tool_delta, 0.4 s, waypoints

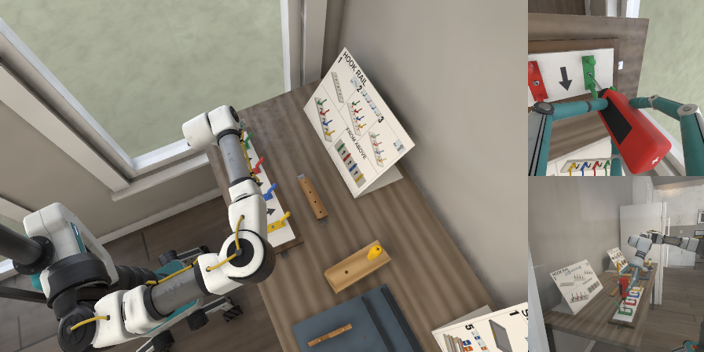R -200 1002 645, 11 84 54, 13 -55 83, 39, tips 0 -20 198, 21 16 198, -27 15 199. Base. Camera 1176, -8 90 42, 100 9 0

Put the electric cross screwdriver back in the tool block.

R501502497499500500485t501520493i443480471m560478470 B500500500
